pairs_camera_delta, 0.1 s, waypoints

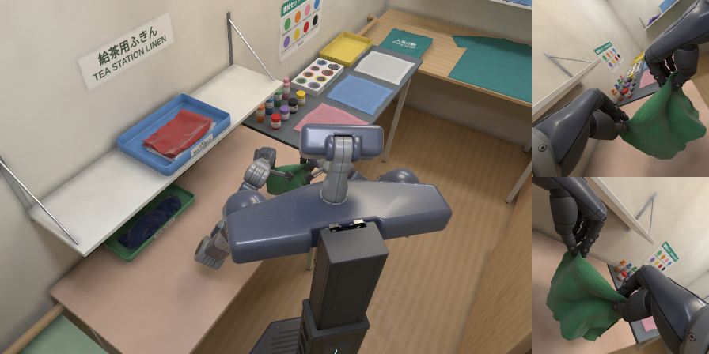R 145 -47 1571, -21 34 92, -43 -88 22, 0, tips 15 34 124, 21 49 125, 5 49 126, -13 47 122, -28 49 109. L 18 -45 1541, 6 31 95, -18 94 -30, 0, tips 16 -38 126, 23 -51 126, 4 -51 126, -13 -47 121, -28 -49 109. Base. Camera 1279, 0 -69 -72

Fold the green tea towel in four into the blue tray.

R: position x=+0 y=+0 z=+0 thumb thumb_x=+3 thumb_y=+30 thumb_z=-13 index index_x=-2 index_y=-17 index_z=-7 middle middle_x=+0 middle_y=-7 middle_z=-4 ring ring_x=+0 ring_y=+1 ring_z=+0 little little_x=+0 little_y=+1 little_z=+0 | L: position x=+1 y=-1 z=+0 thumb thumb_x=+3 thumb_y=-33 thumb_z=-15 index index_x=-4 index_y=+18 index_z=-7 middle middle_x=+1 middle_y=+9 middle_z=-5 ring ring_x=+0 ring_y=+0 ring_z=+0 little little_x=+0 little_y=-1 little_z=+0 | base forward=+2 left=-20 turn_left=+7.3
